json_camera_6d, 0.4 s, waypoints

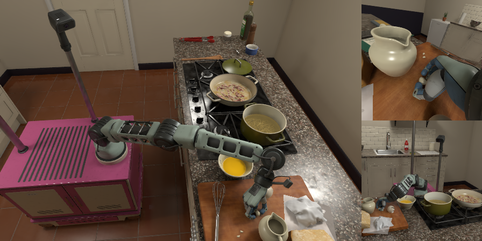R 275 343 796, 22 93 30, -89 32 -32, 12, tips 15 22 90, 15 57 91, 5 36 62, -8 34 56, -18 33 50. Camera 825, 0 -70 -71
{"arm": {"position": [0.275, 0.343, 0.796], "rotation": [0.392, 0.201, -0.898, -0.893, 0.316, -0.319], "gripper": 0.012, "thumb": [0.015, 0.022, 0.090], "index": [0.015, 0.057, 0.091], "middle": [0.005, 0.036, 0.062], "ring": [-0.008, 0.034, 0.056], "little": [-0.018, 0.033, 0.050]}}

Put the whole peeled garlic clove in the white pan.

{"arm": {"position": [0.273, 0.341, 0.797], "rotation": [0.368, 0.203, -0.908, -0.907, 0.293, -0.302], "gripper": 0.012, "thumb": [0.014, 0.022, 0.091], "index": [0.014, 0.057, 0.092], "middle": [0.005, 0.036, 0.062], "ring": [-0.008, 0.034, 0.056], "little": [-0.018, 0.033, 0.049]}}
